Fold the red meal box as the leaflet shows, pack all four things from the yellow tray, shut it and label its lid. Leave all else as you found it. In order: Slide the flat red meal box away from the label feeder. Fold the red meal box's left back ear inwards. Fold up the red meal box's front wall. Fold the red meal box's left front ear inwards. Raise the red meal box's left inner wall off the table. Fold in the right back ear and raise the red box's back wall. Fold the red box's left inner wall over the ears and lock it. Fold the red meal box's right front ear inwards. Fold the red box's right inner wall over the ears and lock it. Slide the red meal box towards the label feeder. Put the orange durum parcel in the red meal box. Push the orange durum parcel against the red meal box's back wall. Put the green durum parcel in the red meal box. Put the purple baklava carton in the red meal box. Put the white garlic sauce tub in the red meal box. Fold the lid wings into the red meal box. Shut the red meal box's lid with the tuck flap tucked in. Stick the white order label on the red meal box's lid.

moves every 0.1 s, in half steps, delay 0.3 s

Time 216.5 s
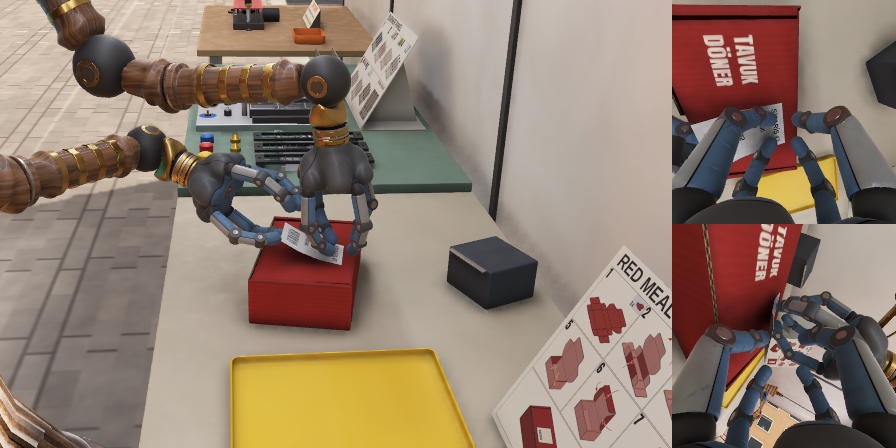C525 R483643561589531466512413452062t500459679i541500679m500541679r459500679e366603499 L508653562512599499578491561038t500529679i529500679m500472679r472500679e401587598

R500498500t500496499 L498510500m501498501
hold
Rt500498500
R498496502 Li502498502m501497502
R498494500 Li503497502
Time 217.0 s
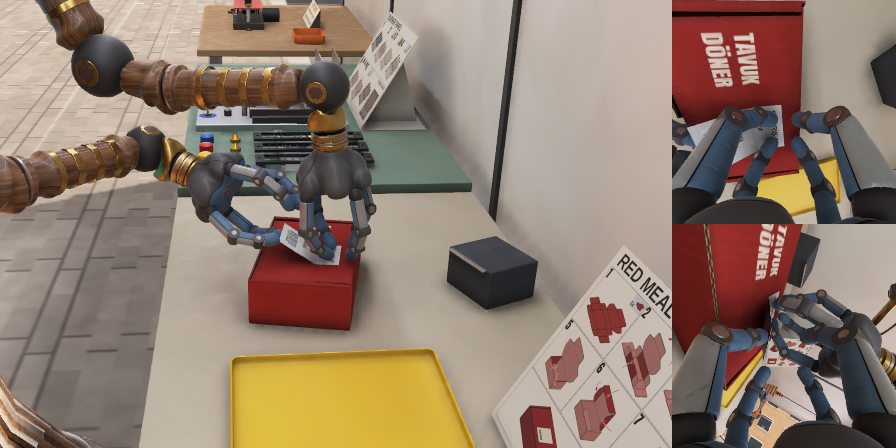C525 R483643561589531466512413453069t500455678i544500679m500544679r456500679e366602499 L508655562512599499579491561037t500529679i527501678m499473678r472500679e401587598

Rt500499501 Lm501496502
R496496500
R494496501 Lm501496502
R490498503t500501500
R488498505 Li504497502m501496503
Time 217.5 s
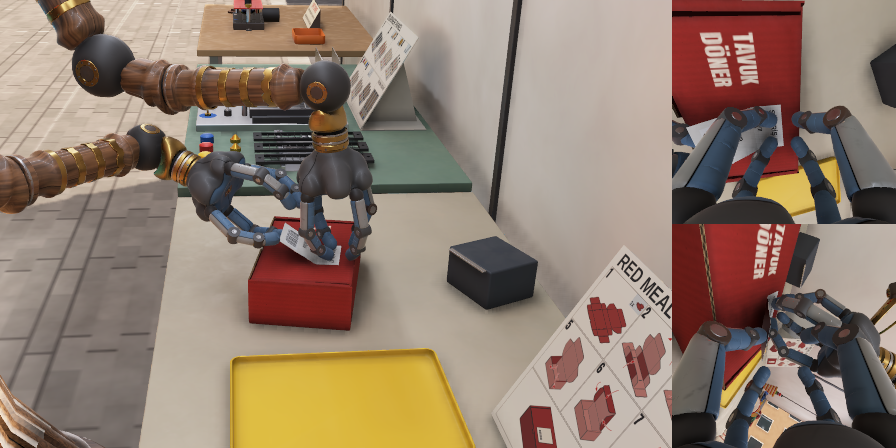C525 R483642561589531466512413453072t500454678i545500679m500545679r455500679e366603499 L508655562512599499579491561037t500529679i528501678m500472678r472500679e401587598

R489498507t500503499
R487496507t500505499
R487496507t500506498 Li503497502
R488498505 Lm499495503
R494498503500500500500t500501499 Li504500503m499494503
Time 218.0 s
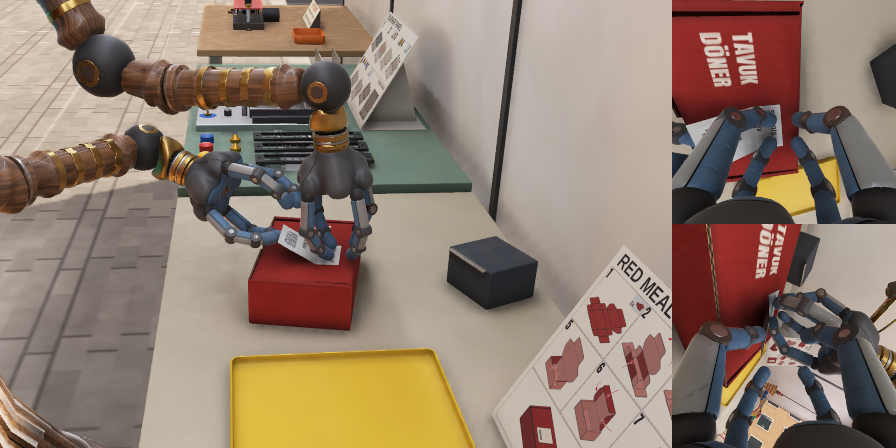C525 R482642561589531465512413453074t500451680i545500679m500545679r455500679e366603498 L508655562512599499579491561038t500529679i528500678m501472678r472500679e401587598

Rt500499500 Li505501503
Lm499493503
Li506502503
Li506503503m499492503
R494498501
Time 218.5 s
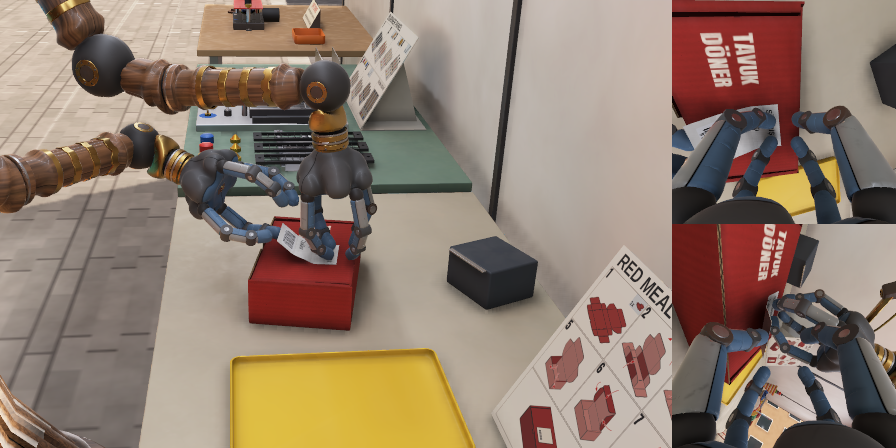C525 R480642563589531466512413453069t500456678i545500679m500545679r455500679e365603498 L508655562512599499579491561036t500529679i527497678m501473678r472500679e401587598

R476496504 Li507504503
R458494504 Lt500502500i509504503m499489503r498500500
R439488494 L496506500i510505503m499488503
R426484479 L496500500t500501500i510505503
R418480463 L496484500i509504503m499490503
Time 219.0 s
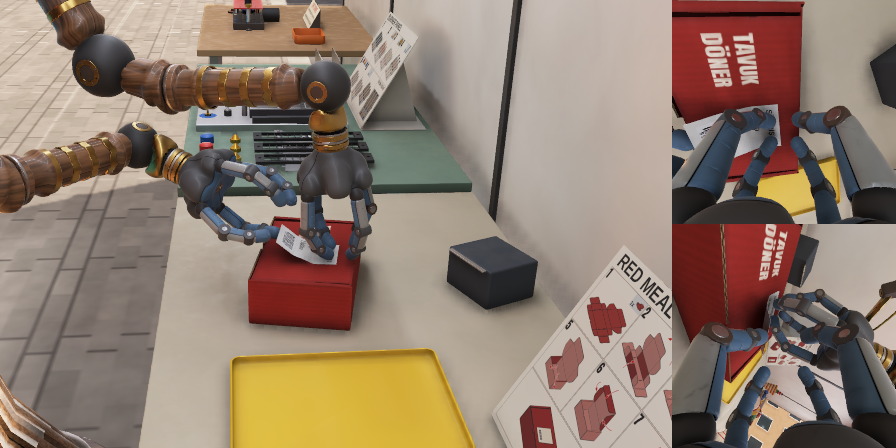C525 R478642563589531466512413453070t500456678i545500679m500545679r455500679e365603498 L508655562512599499578491561037t500529679i527497678m501473678r472500679e401587598

R419476447502500500500e456492432 L494472501500500500500i507502502
R435474428513498509500 L480470502500500504500i499499499m500502499
R455474408526496518500 L462476503501500510500i495498498m500506498
R474474394532494523500e429466384 L452484506501500514500i494498498m500507498e489506495
R486474387534494525500e431456382 L452488506501500514500
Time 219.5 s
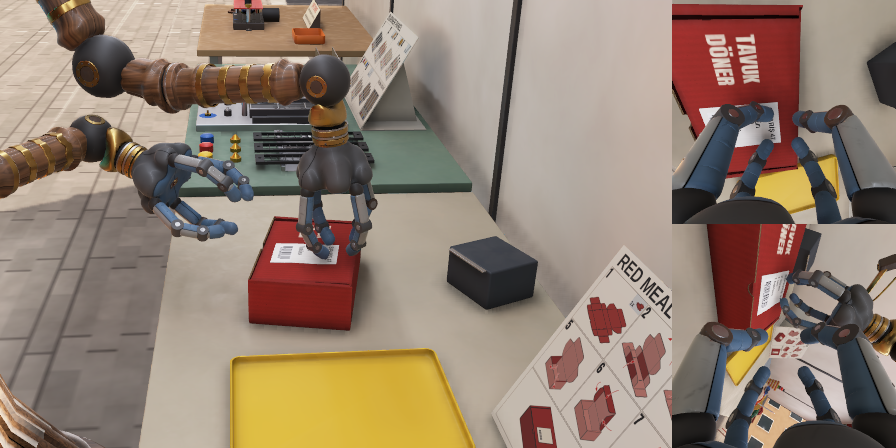C525 R458637555589532466513413452070t500456678i545500679m500545679r455500679e354602484 L508651562512599499578491561049t500531679i537503681m500462681r470500679e401587598

R492474386534492525500e430446390 L464494503501500512500i498499499
R492476394532492523500e431440404 L480498502
R494482434521496512500e459460442
L496498502
R498500502500500500500
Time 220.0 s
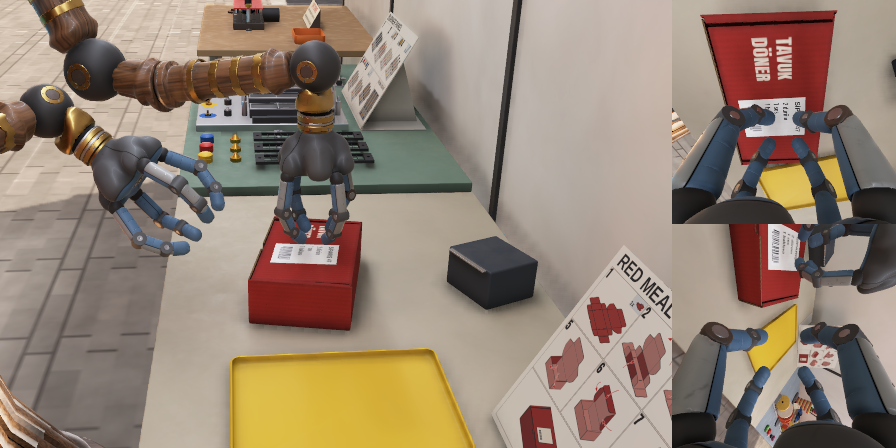C525 R451631527580559486534437430070t500456678i545500679m500545679r455500679e334591453 L496648563501600500579499561043t500531679i531500679m500468679r470500679e398589598

hold
hold
hold
hold
L492520503500496498500
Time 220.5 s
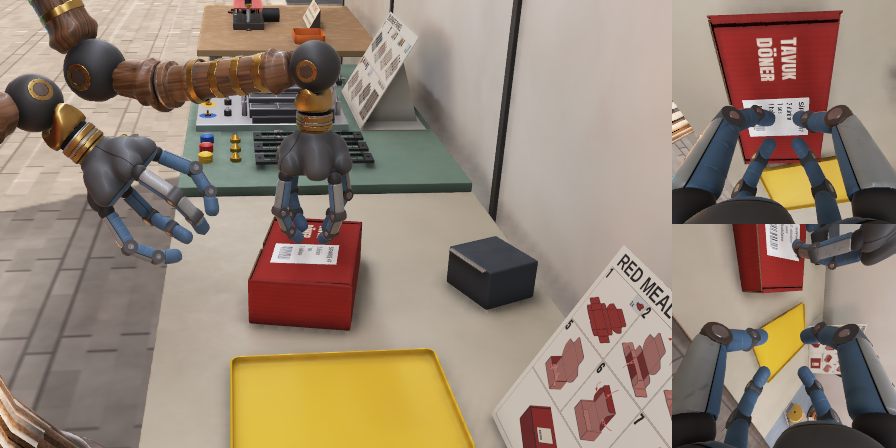C525 R451629519576564494539446425070t500456678i545500679m500545679r455500679e329586445 L496647563500600500579500561043t500531679i531500679m500469679r470500679e397589598

L487540507500494496500
L489540507500496496500
L494526505
R498498502 L498512502
L498498500
